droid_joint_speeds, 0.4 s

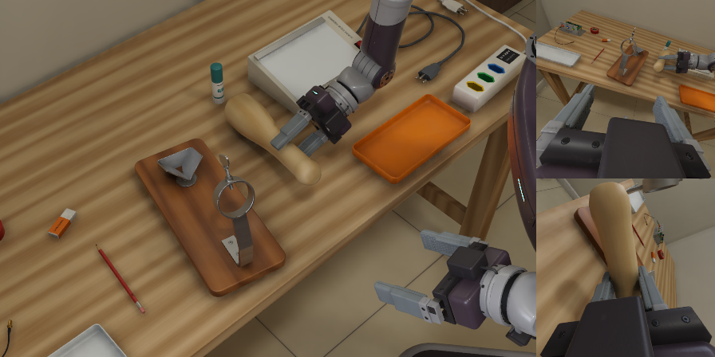R joints 22 47 68 59 -68 -64 -61, 495 -161 110, 66 64 -41, 54 -2 84, 40. L joints 58 6 56 132 -87 -64 -13, 303 197 291, 73 -51 -44, -56 -83 2, 94. Torso joints 854. Camera 416 762 1083, 8 -66 -75, -99 -11 -1

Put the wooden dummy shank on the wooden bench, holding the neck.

[-0.15, -0.03, -0.12, 0.01, -0.14, 0.59, -0.01, 0.68, -0.01, 0.00, 0.00, 0.00, 0.01, 0.00, 0.00, 0.00, 0.000]
